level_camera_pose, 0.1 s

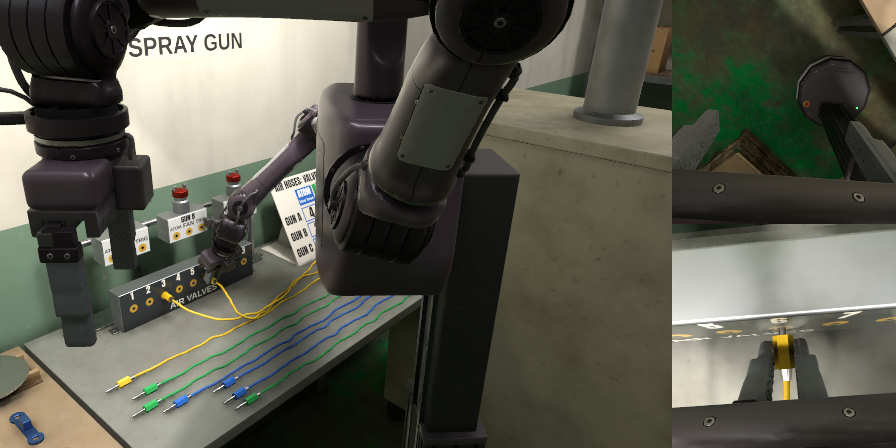R -327 778 1392, -36 88 32, 65 0 76, 16. L -187 242 409, 0 100 1, -7 -1 100, 110. Base. Camera 846, 1 40 92, 100 -3 0
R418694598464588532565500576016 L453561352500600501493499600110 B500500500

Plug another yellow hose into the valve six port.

R415694601462587533566500575000 L453560353500600500493500600110
